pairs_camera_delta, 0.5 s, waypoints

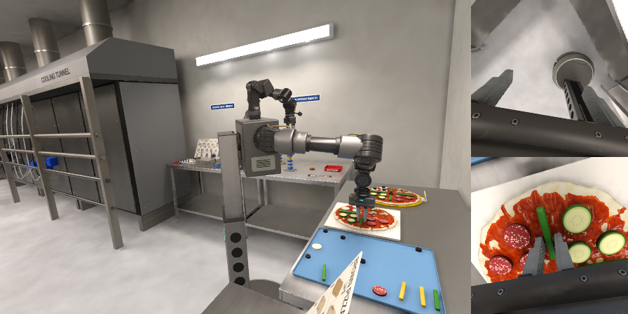R 625 306 1196, 9 98 19, -82 -4 57, 17. L 403 -173 1764, 8 98 20, 10 19 -98, 110. Base. Camera 624, -8 -98 -20

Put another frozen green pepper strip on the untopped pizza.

R: position x=-7 y=-22 z=-15 rotation rx=+0.2 ry=+0.1 rz=+0.3 grip=+6 | L: position x=+0 y=+0 z=-1 | base forward=+0 left=+0 turn_left=+0.0
